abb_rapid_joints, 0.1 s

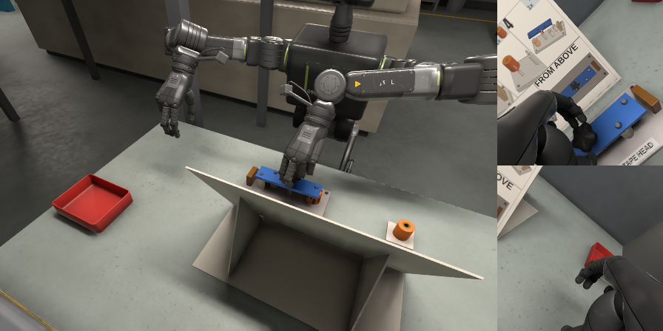R joints 112 64 -78 111 -103 84 -134, 519 -288 994, 0 0 -100, 100 1 0, 62, tips 15 8 124, 24 85 126, 6 85 125, -10 40 66, -21 39 60. L joints 128 26 -106 111 76 -70 81, 507 33 938, -1 1 -100, -99 14 1, 44, tips 15 -17 124, 24 -76 125, 6 -76 125, -10 -41 63, -22 -40 57. Torso joints 176. Base. Camera 1004 149 1426, -66 -32 -68, -44 90 1
T_ROB_R: MoveAbsJ [112.4,63.8,-78.1,111.0,-103.4,84.1,-133.6], vmax, fine, tool0;
T_ROB_R: g_MoveTo 61.9;
T_ROB_R: Set_thumb [15.0,8.3,124.4];
T_ROB_R: Set_index [23.6,85.3,125.6];
T_ROB_R: Set_middle [6.4,85.2,125.3];
T_ROB_R: Set_ring [-9.9,40.3,66.2];
T_ROB_R: Set_little [-21.4,39.1,59.9];
T_ROB_L: MoveAbsJ [128.4,26.2,-106.3,110.7,76.0,-69.9,80.8], vmax, fine, tool0;
T_ROB_L: g_MoveTo 43.8;
T_ROB_L: Set_thumb [15.2,-17.2,124.3];
T_ROB_L: Set_index [23.6,-75.9,125.3];
T_ROB_L: Set_middle [6.0,-76.0,124.9];
T_ROB_L: Set_ring [-9.9,-41.5,63.1];
T_ROB_L: Set_little [-21.6,-39.8,56.6];
Set_torso [176.4];
Set_base [0.0,0.0,0.0];

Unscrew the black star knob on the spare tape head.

T_ROB_R: MoveAbsJ [112.3,63.8,-78.1,111.0,-103.4,84.0,-133.6], vmax, fine, tool0;
T_ROB_R: g_MoveTo 62.1;
T_ROB_R: Set_thumb [15.2,8.0,124.4];
T_ROB_R: Set_index [23.6,85.5,125.6];
T_ROB_R: Set_middle [6.3,84.9,125.4];
T_ROB_R: Set_little [-21.1,39.1,60.0];
T_ROB_L: MoveAbsJ [124.6,33.1,-103.9,109.5,82.2,-56.5,49.3], vmax, fine, tool0;
T_ROB_L: g_MoveTo 44.1;
T_ROB_L: Set_thumb [15.3,-17.3,124.3];
T_ROB_L: Set_index [23.6,-76.0,125.3];
T_ROB_L: Set_middle [6.0,-76.4,124.8];
T_ROB_L: Set_ring [-10.0,-41.5,64.0];
T_ROB_L: Set_little [-21.6,-39.8,58.5];
Set_base [0.0,-0.1,0.0];
